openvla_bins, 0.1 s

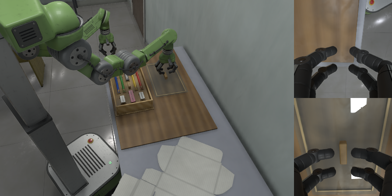R 117 -161 1358, 0 67 74, -98 16 -14, 25, tips 18 -21 130, 18 21 130, -18 21 131, -18 -21 131. L -253 -297 1440, 0 67 74, -97 18 -16, 21, tips 19 19 146, 18 -19 147, -18 -18 146, -18 19 146. Base. Camera 964, 0 -67 -74

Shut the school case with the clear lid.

128 130 130 128 128 128 51 128 128 128 128 128 128 128 128 128 128 128 128 128 128 128 128 128 128 43 128 128 128 128 128 128 128 128 128 128 128 128 128 128 128
